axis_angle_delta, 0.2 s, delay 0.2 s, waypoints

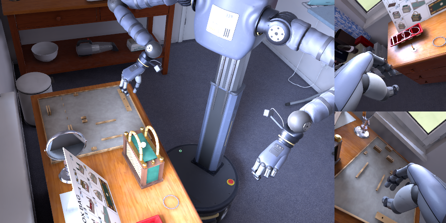R 364 -261 197, 0 0 -100, 88 -48 0, 20, tips 15 29 124, 24 64 125, 6 65 125, -10 40 66, -22 39 59. L 461 420 272, 0 0 -100, -98 18 0, 21, tips 15 -29 125, 24 -65 125, 6 -65 125, -10 -40 66, -21 -39 59. Base. Camera 1312 550 1202, -63 -40 -67, -60 79 9

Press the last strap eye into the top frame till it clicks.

right position: -5.5 -7.9 -3.9; rotation: 0.03 0.01 1.00 3.5; gripper: 2.1; thumb: 0.0 0.0 0.0; index: 0.0 0.0 0.0; middle: 0.0 0.0 0.0; ring: 0.0 0.0 0.0; little: 0.0 0.0 0.0
left position: 0.0 0.0 0.0; gripper: 2.1; thumb: 0.0 0.0 0.0; index: 0.0 0.0 0.0; middle: 0.0 0.0 -0.1; ring: 0.0 0.0 0.0; little: 0.0 0.0 0.0
